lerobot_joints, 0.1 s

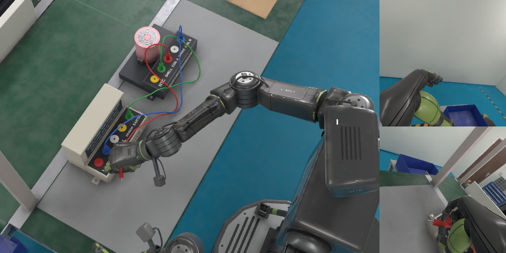R joints 69 5 -75 78 33 -62 45, 585 113 97, 18 7 -98, 86 48 19, 1, tips 18 35 106, 21 56 108, 7 45 63, -10 43 56, -22 42 51. L joints -8 109 42 122 55 -95 141, 453 445 464, 86 5 -52, 1 -100 -8, 96, tips 15 12 123, 21 -106 124, 4 -106 125, -13 -107 122, -28 -104 102. Torso joints 349. Base. Camera 216 529 1546, 15 -40 -90, -90 -42 3
{"right_j1.pos": 69.2, "right_j2.pos": 5.2, "right_j3.pos": -74.6, "right_j4.pos": 77.5, "right_j5.pos": 33.4, "right_j6.pos": -61.7, "right_j7.pos": 44.6, "right_grip.pos": 1, "right_thumb_x.pos": 17.7, "right_thumb_y.pos": 34.8, "right_thumb_z.pos": 105.9, "right_index_x.pos": 20.7, "right_index_y.pos": 56.1, "right_index_z.pos": 107.7, "right_middle_x.pos": 6.5, "right_middle_y.pos": 44.7, "right_middle_z.pos": 62.9, "right_ring_x.pos": -10.4, "right_ring_y.pos": 42.8, "right_ring_z.pos": 55.8, "right_little_x.pos": -22.0, "right_little_y.pos": 42.2, "right_little_z.pos": 50.7, "left_j1.pos": -8.1, "left_j2.pos": 108.5, "left_j3.pos": 41.5, "left_j4.pos": 122.4, "left_j5.pos": 54.9, "left_j6.pos": -94.6, "left_j7.pos": 141.3, "left_grip.pos": 100, "left_thumb_x.pos": 15.0, "left_thumb_y.pos": 12.0, "left_thumb_z.pos": 123.1, "left_index_x.pos": 21.1, "left_index_y.pos": -105.6, "left_index_z.pos": 124.2, "left_middle_x.pos": 4.0, "left_middle_y.pos": -106.2, "left_middle_z.pos": 125.3, "left_ring_x.pos": -12.6, "left_ring_y.pos": -106.9, "left_ring_z.pos": 121.5, "left_little_x.pos": -28.2, "left_little_y.pos": -104.4, "left_little_z.pos": 102.2, "t1.pos": 349.4, "forward.pos": 0.0, "left.pos": 0.0, "turn_left.pos": 0.0}

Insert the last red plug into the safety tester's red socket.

{"right_j1.pos": 71.3, "right_j2.pos": 4.1, "right_j3.pos": -77.6, "right_j4.pos": 77.1, "right_j5.pos": 30.2, "right_j6.pos": -61.8, "right_j7.pos": 40.9, "right_grip.pos": 0, "right_thumb_x.pos": 19.6, "right_thumb_y.pos": 47.7, "right_thumb_z.pos": 98.8, "right_index_x.pos": 20.9, "right_index_y.pos": 44.2, "right_index_z.pos": 100.5, "right_middle_x.pos": 6.6, "right_middle_y.pos": 44.8, "right_middle_z.pos": 63.0, "right_ring_x.pos": -10.6, "right_ring_y.pos": 42.5, "right_ring_z.pos": 55.9, "right_little_x.pos": -21.6, "right_little_y.pos": 42.2, "right_little_z.pos": 50.5, "left_j1.pos": -8.1, "left_j2.pos": 108.5, "left_j3.pos": 41.5, "left_j4.pos": 122.4, "left_j5.pos": 54.9, "left_j6.pos": -94.6, "left_j7.pos": 141.3, "left_grip.pos": 100, "left_thumb_x.pos": 15.0, "left_thumb_y.pos": 11.9, "left_thumb_z.pos": 123.1, "left_index_x.pos": 21.1, "left_index_y.pos": -105.6, "left_index_z.pos": 124.2, "left_middle_x.pos": 4.0, "left_middle_y.pos": -106.2, "left_middle_z.pos": 125.3, "left_ring_x.pos": -12.6, "left_ring_y.pos": -106.9, "left_ring_z.pos": 121.5, "left_little_x.pos": -28.2, "left_little_y.pos": -104.4, "left_little_z.pos": 102.2, "t1.pos": 349.4, "forward.pos": 0.0, "left.pos": 0.1, "turn_left.pos": 0.0}
